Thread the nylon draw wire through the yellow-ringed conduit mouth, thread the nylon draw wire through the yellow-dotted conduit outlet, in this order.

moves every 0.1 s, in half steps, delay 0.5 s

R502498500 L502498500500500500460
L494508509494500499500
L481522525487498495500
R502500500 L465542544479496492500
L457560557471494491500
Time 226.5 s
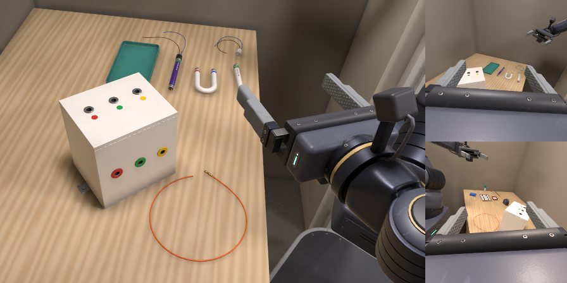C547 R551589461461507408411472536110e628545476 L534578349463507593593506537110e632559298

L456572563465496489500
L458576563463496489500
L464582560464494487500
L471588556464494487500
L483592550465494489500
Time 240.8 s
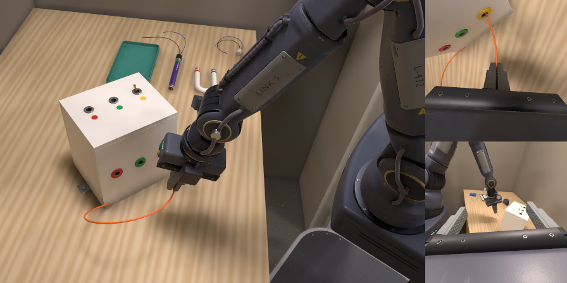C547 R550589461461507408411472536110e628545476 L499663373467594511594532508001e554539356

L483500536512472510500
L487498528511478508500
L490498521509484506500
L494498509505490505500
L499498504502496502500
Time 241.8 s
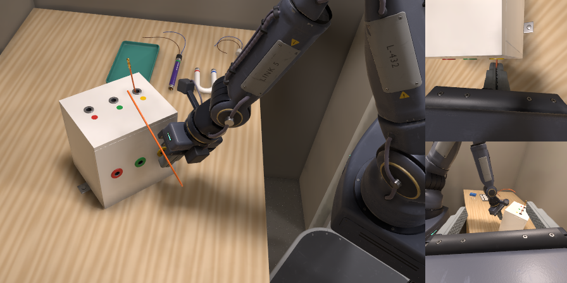C547 R550589461461507408411472536110e628545476 L493664388451586512578537550001e552542371

hold
hold
hold
hold
hold
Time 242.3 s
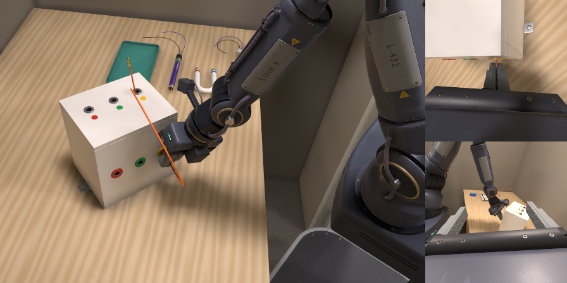C547 R550589462461507408411472536110e628545476 L493664388451587512578537550001e552542372

L504494501500500500520
L510480502496498497500
L517466505491496494500
L526456513487496492500
L533454520487494492500e586488573
L545462529490494488500e584494564
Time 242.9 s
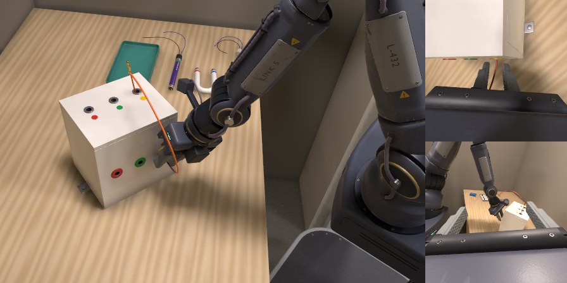C547 R550589462461507408411472536110e628545476 L493664388451587512578537550031e553542372

L559474535494494487500e576498553
L573486546500496488500e565496532
L580494550504498489500e558492515
L577500547506500489500e548492505
L566500541508500491500
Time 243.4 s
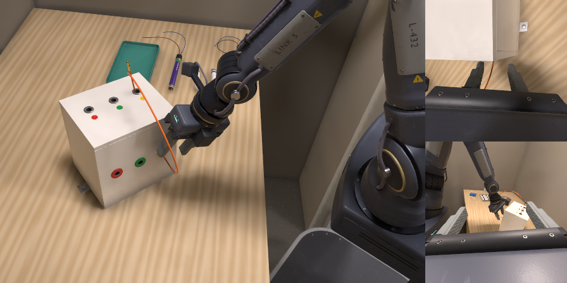C547 R550589462461507408411472536110e628545476 L498656390456590504579537549044e567538383

L547500529505500493500
L530498516503500494500
L515500507
hold
hold
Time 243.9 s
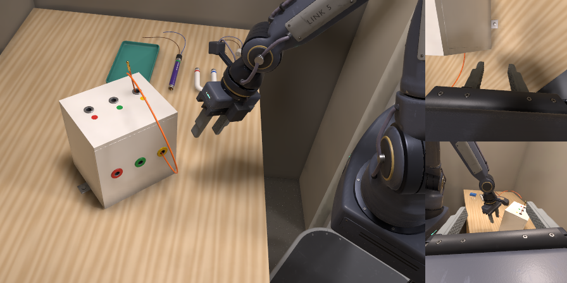C547 R551589462461507408411472536110e628545476 L516653401465594503581528552044e584537390

hold
hold
L500498498
hold
hold
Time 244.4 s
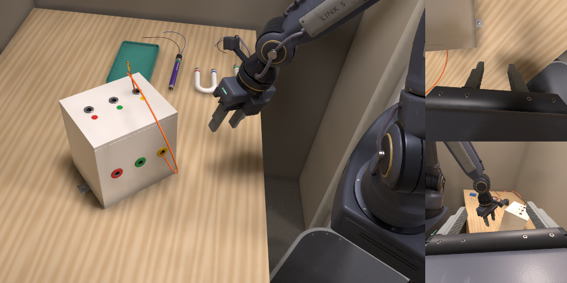C547 R551589462461507408411472536110e628545476 L523653406469595505582524553044e588536390

hold
hold
hold
hold
hold
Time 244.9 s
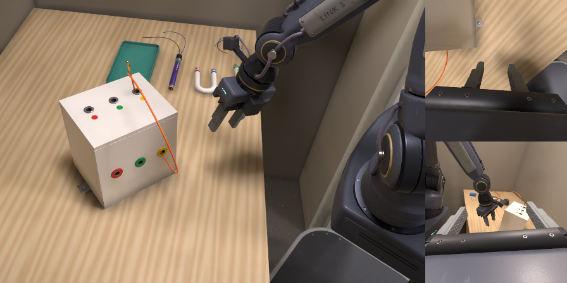C547 R551589462461507408411472536110e628545476 L523653406469595505582524552044e588536390

hold
hold
hold
hold
hold
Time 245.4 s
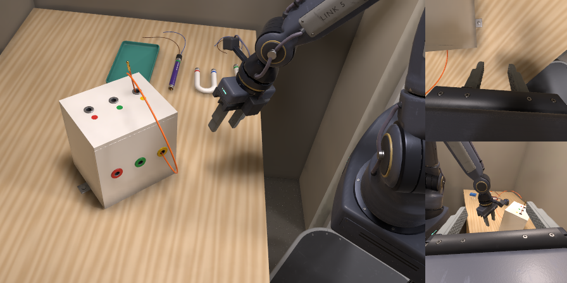C547 R551589462461507408411472536110e628545476 L523653406469595505582524552044e588536390

done
